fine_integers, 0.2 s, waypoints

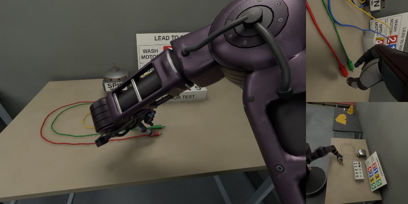R 481 -1 39, 8 -61 -79, 99 12 0, 17, tips 13 19 104, 13 59 106, 5 37 63, -9 34 55, -18 33 50. Base. Head -1 35. Camera 139 -2 385, 81 -1 -58, -1 -100 0
48052,-104,3944,17084,19347,-5859,1667,1287,1882,10416,1281,5944,10553,511,3675,6259,-854,3352,5509,-1809,3284,4960,0,0,0,-134,6192

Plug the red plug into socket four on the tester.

48092,-104,2280,16994,19407,-5833,1666,1287,1906,10432,1325,5944,10555,478,3705,6237,-860,3351,5521,-1784,3287,4965,7,-9,-1,-131,6194
